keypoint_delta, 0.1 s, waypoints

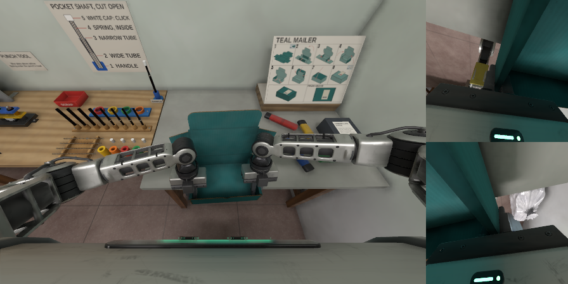R 160 543 155, 5 92 -39, 100 -3 6, 10. L -75 531 135, 2 94 -34, 100 0 6, 9. Base. Head 0 55. Camera 1326, 0 82 58, 100 0 0

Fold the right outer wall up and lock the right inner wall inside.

R501488496480504508512505511 L501501500494500499503499500 B501500499 E495496
